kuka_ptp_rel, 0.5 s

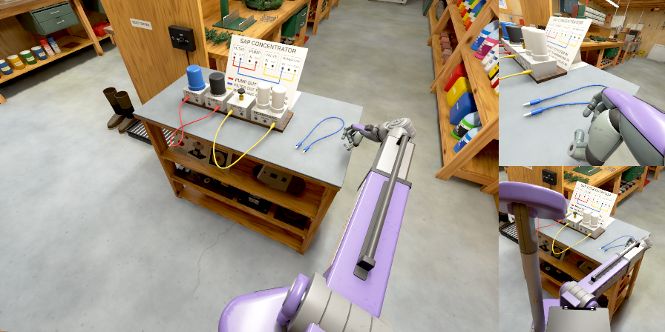R joints 43 89 149 44 -72 -30, 641 -339 931, 9 49 -87, 98 -18 0, 10, tips 18 27 104, 17 69 105, 6 36 86, -8 32 78, -18 32 70. Torso joints 607. Base. Camera 32 157 1583, 64 -11 -76, -16 -99 0

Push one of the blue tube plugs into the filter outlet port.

PTP_REL {A1 -8.28, A2 -1.41, A3 65.0, A4 1.88, A5 -14.15, A6 -15.82}
